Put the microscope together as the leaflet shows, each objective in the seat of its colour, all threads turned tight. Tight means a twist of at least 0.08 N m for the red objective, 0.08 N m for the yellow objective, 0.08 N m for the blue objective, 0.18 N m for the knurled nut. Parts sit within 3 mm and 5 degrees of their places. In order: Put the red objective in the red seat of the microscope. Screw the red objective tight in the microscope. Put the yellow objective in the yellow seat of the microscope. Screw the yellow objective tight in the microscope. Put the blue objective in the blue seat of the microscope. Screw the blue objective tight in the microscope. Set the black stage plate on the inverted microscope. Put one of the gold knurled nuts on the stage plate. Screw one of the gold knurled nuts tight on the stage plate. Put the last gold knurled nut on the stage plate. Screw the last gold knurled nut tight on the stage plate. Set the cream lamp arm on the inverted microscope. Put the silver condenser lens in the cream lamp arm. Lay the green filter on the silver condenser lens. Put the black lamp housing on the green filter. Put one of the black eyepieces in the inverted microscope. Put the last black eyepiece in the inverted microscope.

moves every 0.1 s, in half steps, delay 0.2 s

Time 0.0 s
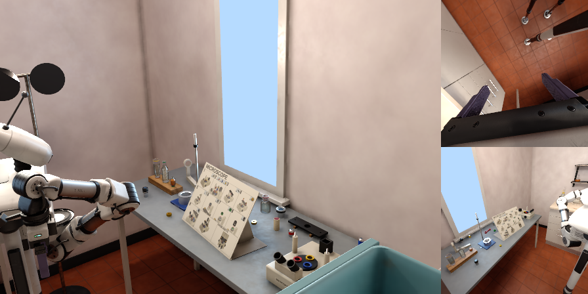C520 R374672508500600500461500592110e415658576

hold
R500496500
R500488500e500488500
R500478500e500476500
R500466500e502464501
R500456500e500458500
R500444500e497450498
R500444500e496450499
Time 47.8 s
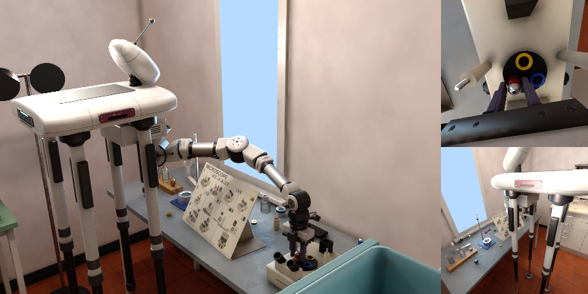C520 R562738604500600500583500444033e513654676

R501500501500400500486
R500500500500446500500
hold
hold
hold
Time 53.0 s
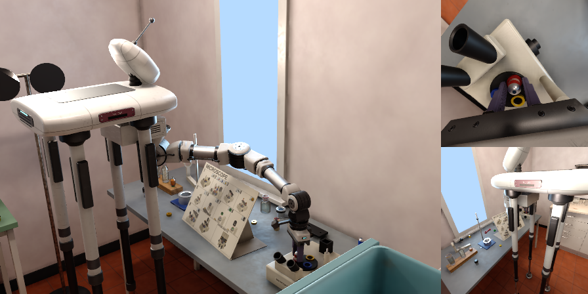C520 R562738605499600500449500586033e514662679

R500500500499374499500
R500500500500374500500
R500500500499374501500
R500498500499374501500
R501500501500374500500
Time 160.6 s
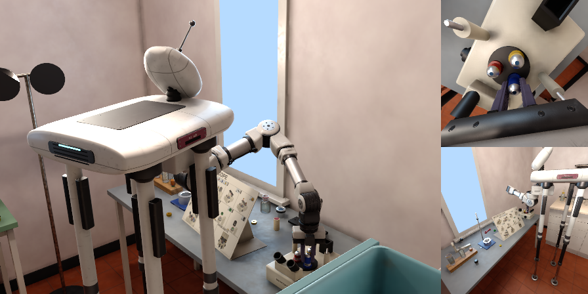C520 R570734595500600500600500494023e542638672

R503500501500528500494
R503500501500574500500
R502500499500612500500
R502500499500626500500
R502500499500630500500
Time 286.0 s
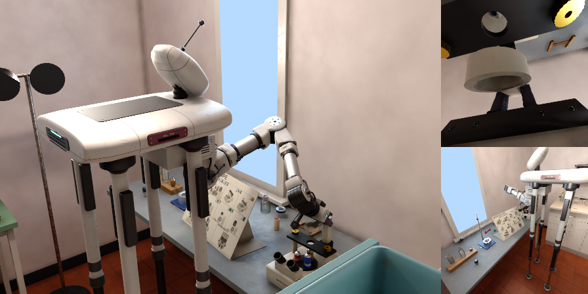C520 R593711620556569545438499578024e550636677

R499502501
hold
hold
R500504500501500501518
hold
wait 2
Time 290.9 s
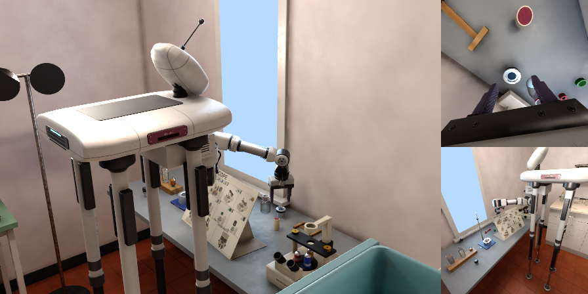C520 R562738723498599513401500487070e476654723

hold
hold
R503506503
R504512507
R504522510
R504532510
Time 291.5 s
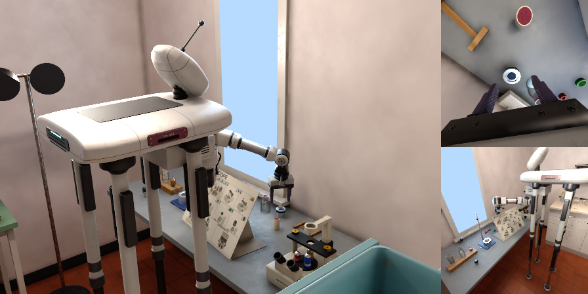C520 R562739723498599513401500487070e478652723

R506540508
R504546507500500500486
R503540506
R500532500
R500522500
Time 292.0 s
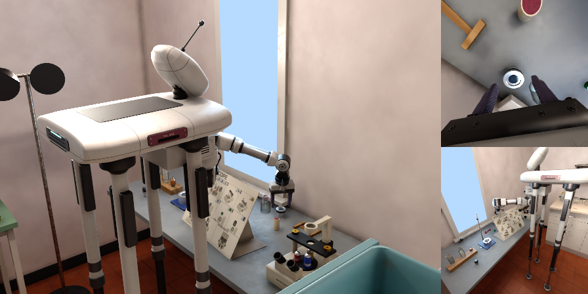C520 R563747725498599513401500487070e480658723

R500512500
R500506500
R500502500
hold
hold
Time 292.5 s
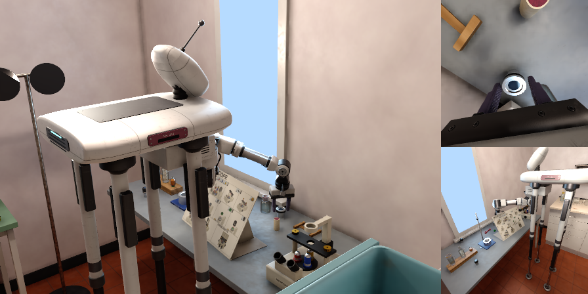C520 R563751725498599513401500487056e480660723

R500500500500500500483
hold
hold
hold
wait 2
R500496500
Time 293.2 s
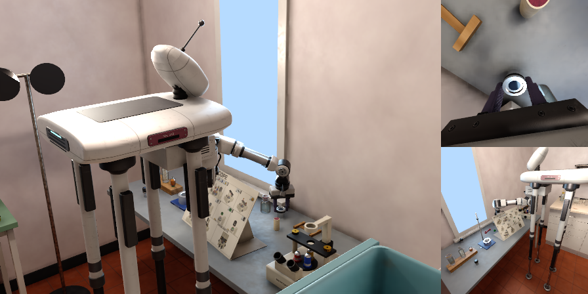C520 R563751725498599513401500487046e480660723

R500490497
R501474487500498500490
R502458469500494500500
R506440445499488499500
R509432419499480499500
R511428399499474499500
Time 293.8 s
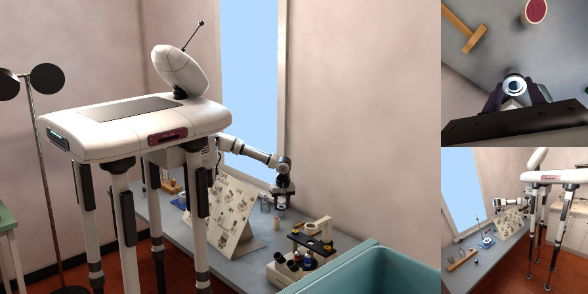C520 R564742718498599512402500481045e480655723

R511432388499470501500
R511436382497468500500
R511438380497468500500
R513440378499468499500e555476487
R514440380500468500500
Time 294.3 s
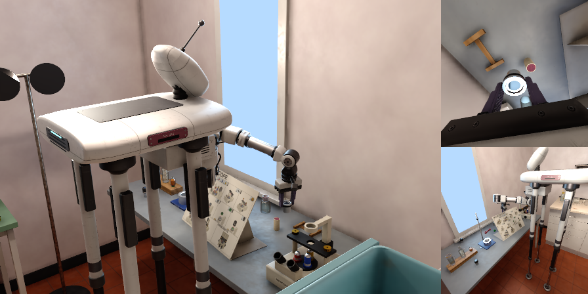C520 R566727692496599511409501459045e489646721

R514440380500468500500
R513440378497468500500
R513438378497468500500
R511440380499468501500
R513440381500468500500
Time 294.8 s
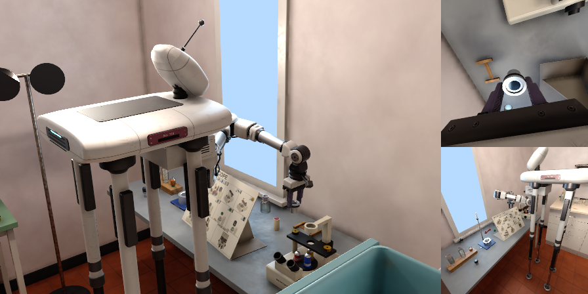C520 R569710659493599509426500433045e506638715

R511440380500466500500e580476449
R511438380500466500500e583494449
R513440378500468500500e583490441
R514446380500468500500e580480430
R513454381500470500500e581498428
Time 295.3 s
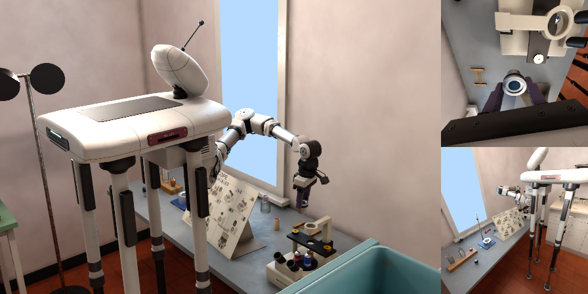C520 R572697632491599507445501417045e526633702

R510468392500474500500e573508434
R507486415499480501500e554504444
R506500442500486500500
R504508467
R501508487500498500500
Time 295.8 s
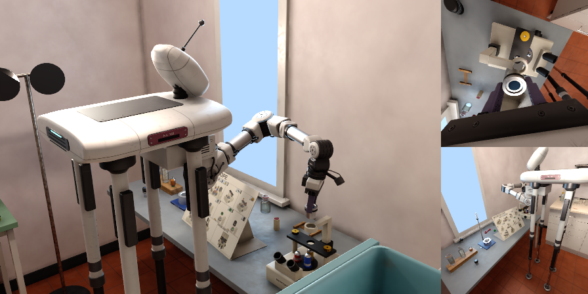C520 R574690607489599506463501407045e542631687

R500504497
hold
hold
R500502500
R499508501
R497514500
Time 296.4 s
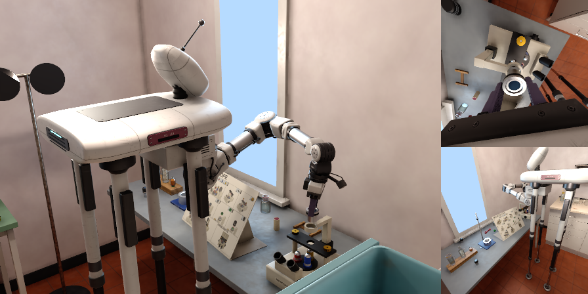C520 R574691606489599505464501407045e543632685

R496518501
R497520500
R497522500
R500524500
R500526500
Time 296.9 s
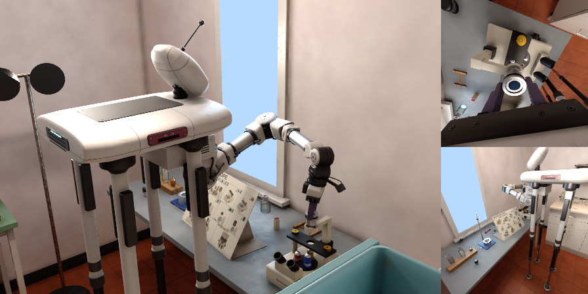C520 R574696606489599505464501407045e543634686

R500526500
R500526500
R500524500
R500520500
R500512500
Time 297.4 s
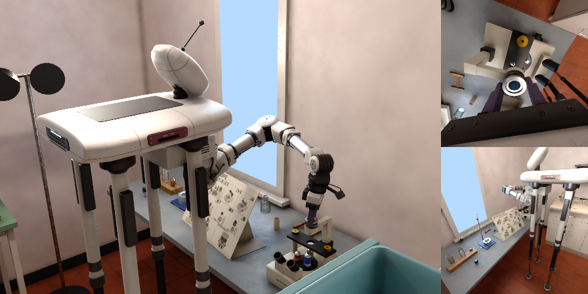C520 R574703606489599505464501407045e544637686

R500506500
hold
hold
R499504501500500500513
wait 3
R500502500
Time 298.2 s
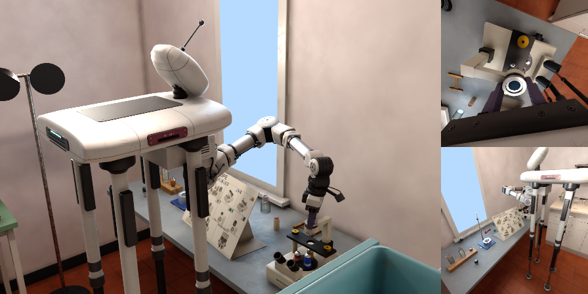C520 R574704606489599505464501407057e544637686

hold
R501498501
R500492500
R496480504
R490466510500496500500
R481464531500492500497
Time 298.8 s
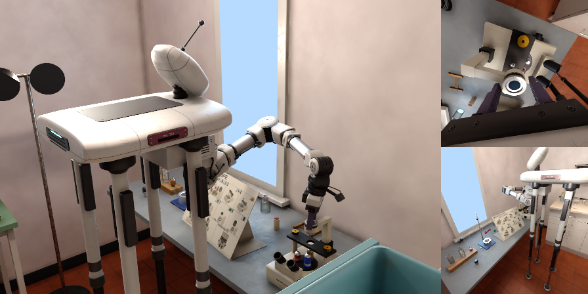C520 R573702607489599505464501407058e544636686

R470472560499488501500
R457492590497486503500
R449514607499484504500
R442532614499482504500
R441540615500482503500e389530582
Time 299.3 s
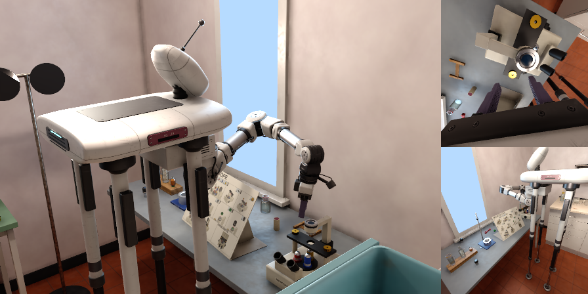C520 R564699626487599503475499403055e529634701

R439542617500482503500e381532574
R442544617499482504500
R441546618500482506500
R441546615500482506500
R441544615501482504500
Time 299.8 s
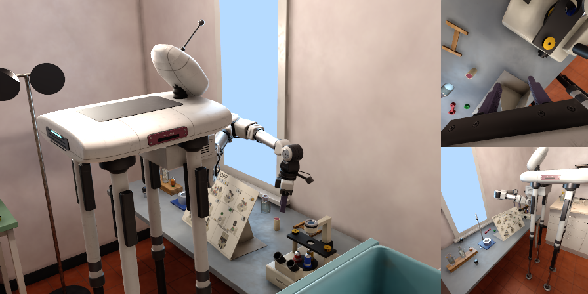C520 R551709652484599499489498401055e498641718

R441544615500482503500
R441544618500482503500
R442544617501482504500
R442544617501482504500
R441544615501482504500e406522487
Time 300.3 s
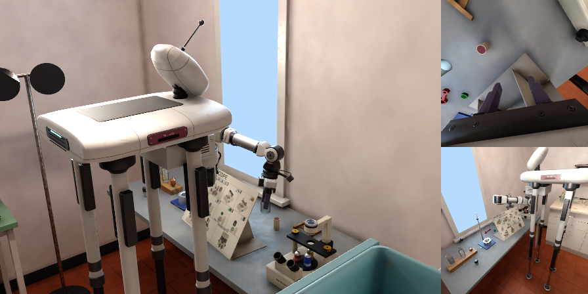C520 R536720681481598496505497400055e466646722

R439544617501480504500
R441544615501482504500
R442544617501482504500
R442544617500482506500
R441544615502482507500
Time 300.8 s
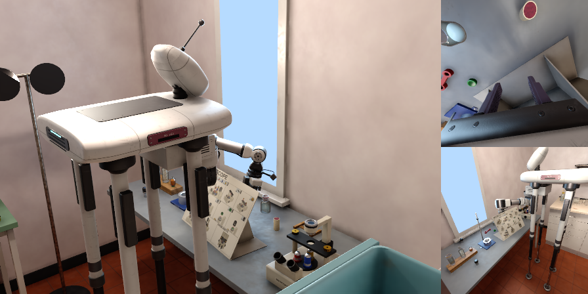C520 R521732710479597493521497402055e446651718

R442544614503482506500
R446540604503484506500
R454534590501486504500
R468524564501492501500e493520499
R481514540501494501500
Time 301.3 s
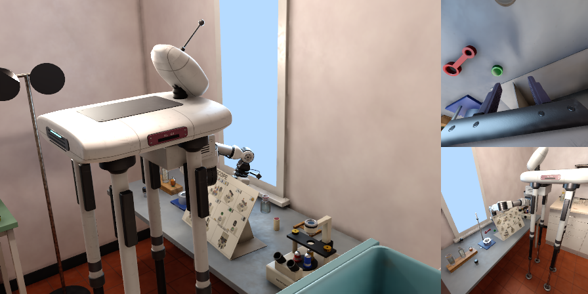C520 R507743739475596489536499407055e441655717

R492506520
hold
hold
hold
Re503484500
Re517454503
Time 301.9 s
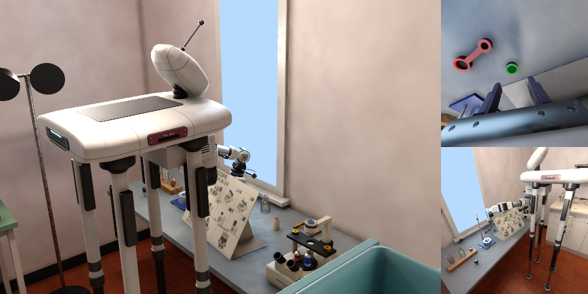C520 R505744743475596489538500408055e440657716

Re530430504
Re537422502
Re540426500
R499500501e542430497
R499498501e544436495
